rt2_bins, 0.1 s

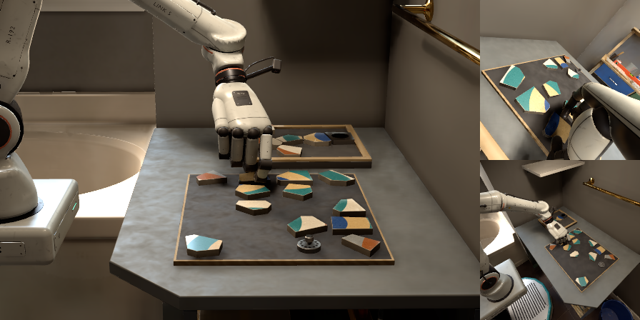R 571 15 17, 0 0 -100, 28 -96 0, 24, tips 23 36 155, 23 99 156, 9 64 90, -14 61 80, -31 60 73. Base. Camera 520 -1418 535, 2 95 -32, 100 -2 0

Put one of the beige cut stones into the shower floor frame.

0 129 128 134 128 128 130 238 128 128 128 128 128 128 128 128 128 128 128 128 128 128 128 128 128 128
